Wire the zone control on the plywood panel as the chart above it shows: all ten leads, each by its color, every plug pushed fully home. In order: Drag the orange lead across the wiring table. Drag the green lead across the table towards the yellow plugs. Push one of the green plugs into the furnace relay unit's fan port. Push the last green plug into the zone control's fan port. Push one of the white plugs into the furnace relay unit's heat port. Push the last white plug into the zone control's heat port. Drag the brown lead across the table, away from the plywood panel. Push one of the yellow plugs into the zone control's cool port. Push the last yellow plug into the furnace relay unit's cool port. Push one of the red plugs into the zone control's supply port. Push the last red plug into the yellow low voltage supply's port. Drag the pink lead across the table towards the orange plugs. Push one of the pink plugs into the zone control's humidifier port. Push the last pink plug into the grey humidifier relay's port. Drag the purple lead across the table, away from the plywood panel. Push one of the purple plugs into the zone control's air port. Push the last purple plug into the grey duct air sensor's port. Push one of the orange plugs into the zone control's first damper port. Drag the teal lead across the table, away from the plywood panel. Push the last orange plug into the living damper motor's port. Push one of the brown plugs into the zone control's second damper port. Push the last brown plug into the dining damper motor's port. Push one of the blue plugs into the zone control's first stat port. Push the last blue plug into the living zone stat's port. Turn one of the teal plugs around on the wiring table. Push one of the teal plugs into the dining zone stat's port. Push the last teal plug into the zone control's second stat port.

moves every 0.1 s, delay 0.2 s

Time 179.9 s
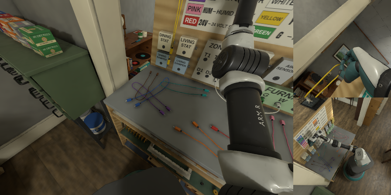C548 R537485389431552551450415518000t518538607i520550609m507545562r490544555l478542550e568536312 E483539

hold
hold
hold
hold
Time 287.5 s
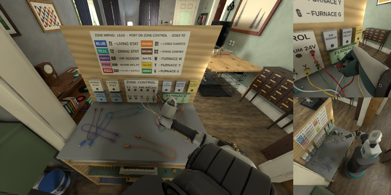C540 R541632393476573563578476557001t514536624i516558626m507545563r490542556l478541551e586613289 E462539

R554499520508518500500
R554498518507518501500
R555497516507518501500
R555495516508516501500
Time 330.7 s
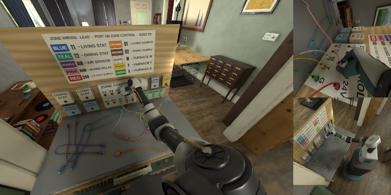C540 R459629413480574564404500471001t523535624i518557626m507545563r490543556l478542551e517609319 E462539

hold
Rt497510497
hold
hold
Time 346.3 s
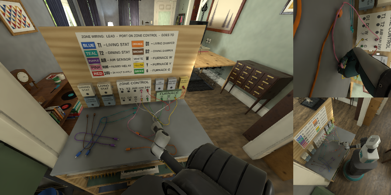C540 R528675360549573548431500572006t515534624i515567625m506544574r490540566l479539560e564635255 E462539

Rt501507498i502490498m500500498r500500498l500500498
Rt502513495i503483495m500500497r500500497l501500497
Rt502516494i504479494m500500497r500500497
Ri503482494m500500497r500500497l501501497
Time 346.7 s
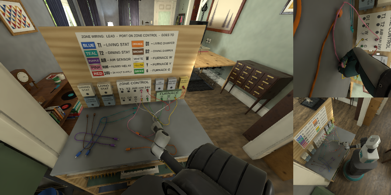C540 R528675360549573548431500572000t516539623i515565625m506544573r490540565l479539559e564635255 E462539

R500496498m500500497r500500497
R498487497m500500497r500500497l500500498
R496475500499499498500t501514495m500500497r500500497l500500498
R496464505498497496500m500500497l500500498
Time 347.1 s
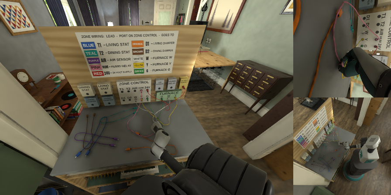C540 R528674360549573547431500572000t516540623i516563625m506544569r490540561l479540555e564635255 E462539

R497458514497494492500m500500497r500501497l500501498
R498458522495491487500
R498460528493489485500i503483494m500500497l500501498
R499461531491488484500
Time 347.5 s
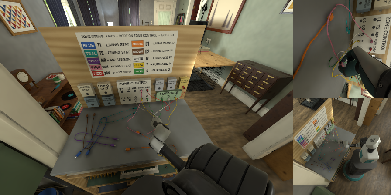C540 R527661363552571548427507568000t516540623i516562625m506544565r490540558l479540553e566634259 E462539

R500462532491488484500m500501498r499501499l500501499
R502462532491488484500
R503463531491487485500
R505463530491487486500t502515494r500502499
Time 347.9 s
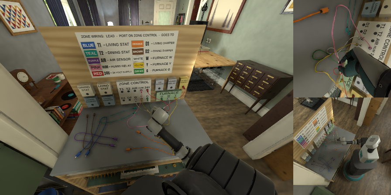C540 R528647374558565549421530554000t515540623i517562625m506545563r490541556l478541551e565631278 E462539

R507463531491486487500
R510463531492486487500
R513463532492485487500
R516465533492485488500
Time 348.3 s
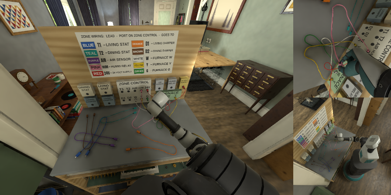C540 R530634386561560552421550535000t515540623i517562625m506545563r490543556l478542551e563624296 E462539

R520468534492484490500
R524471535492483491500
R529478536492482492500
R532488537493482493500
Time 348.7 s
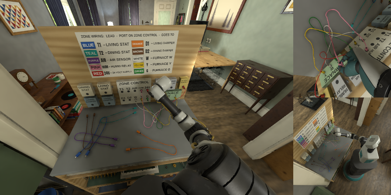C540 R537621399558556558425564513000t515540623i517562625m506545563r490543556l478542551e563614310 E462539

R534501538495486495500
R532515538498491497500
R527523533
R522524528
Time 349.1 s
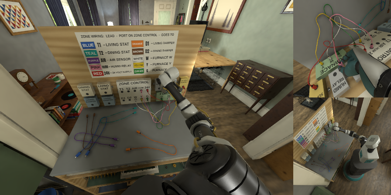C540 R549619414550558564429570492000t515540623i517562625m506545563r490543556l478542551e564603319 E462539

R516519521
R511514515
R507508508
Rt503515494
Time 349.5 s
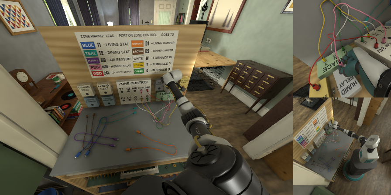C540 R558627425549557565430571491000t515540623i517562625m506545563r490543556l478542551e559601322 E462539

hold
hold
hold
hold
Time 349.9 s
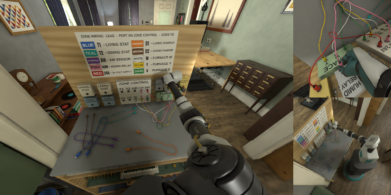C540 R559629427549557566430571491000t516540623i517562625m506545563r490543556l478542551e557600323 E462539

hold
hold
R500497497
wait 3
R501498501499499500500t503517492i502482493
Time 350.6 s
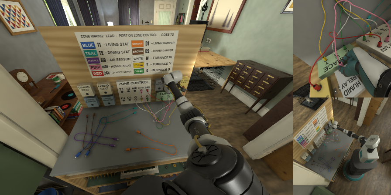C540 R559629426549557566430571491000t516540623i517562625m506545563r490543556l478542551e557600323 E462539

R502497504499498500500t503519492i502480493
R503495506499496500500i502479492
R503495505499496500500
hold
hold
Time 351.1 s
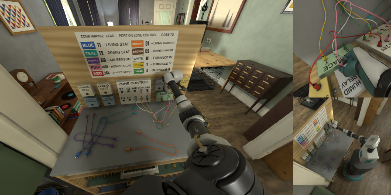C540 R560629428548558566430571489000t517540623i515562625m506545562r490543556l478542551e556599325 E462539

hold
hold
hold
R500498499498498495500
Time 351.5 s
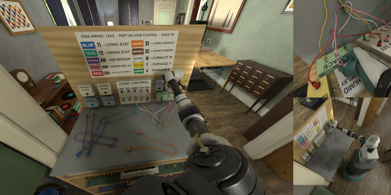C540 R560628429546558567431571487000t517540623i515562625m506545562r490543556l478542551e555597326 E462539

R500498499497496491500
R498498499496495488500
R498498499496496488500
R498498501497497492500
R499498503
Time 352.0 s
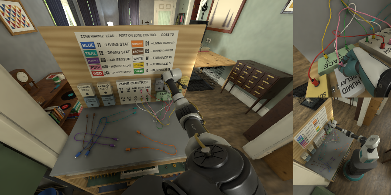C540 R560628429549556567438576481000t517540623i515562625m506545562r490543556l478542551e550597327 E462539

R499498505
R500497506t501519492
R499497505499500500500
R499496504498499499500
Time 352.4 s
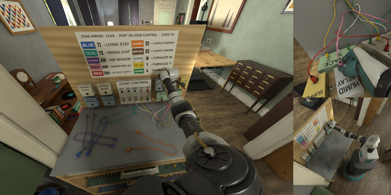C540 R560628431551555567444580478000t517540623i515562625m506545562r490543556l478542551e545594330 E462539

R499496505498498499500
R499496506498498500500
R499496506499498500500
R498496505499498500500t499518492i504478491
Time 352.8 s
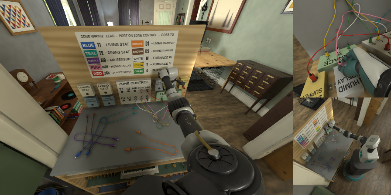C540 R560628434551556566445580475000t517541623i515562625m506545562r490543556l478542551e540589333 E462539

hold
R498497504
R498497504t498516493
hold
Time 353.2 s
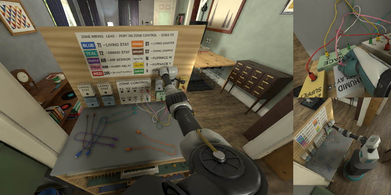C540 R560628435549558565445579471000t518541623i515563625m506545562r490543556l478542551e537582336 E462539

hold
hold
hold
R497496502t496516493
R496496501
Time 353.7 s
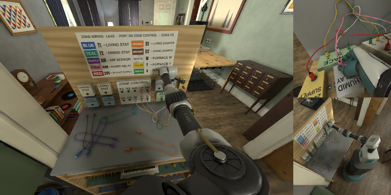C540 R560628435549558565446579471000t518542623i515563625m506545562r490543556l478542551e536581337 E462539

R496496501
R496497502
R496497503
R496497504
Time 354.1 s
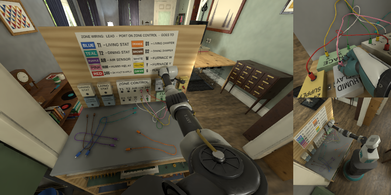C540 R560628434549558565445579471000t518541623i515563625m506545562r490543556l478542551e537583335 E462539

R497497506
R497497507
hold
R497496504
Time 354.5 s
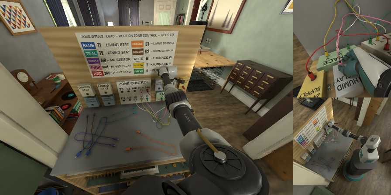C540 R559628436549558565445579471000t518541623i515563625m506545562r490543556l478542551e536581337 E462539

R497496503t494515493i504477491
hold
hold
R498496501501500500500t495512495i503482494
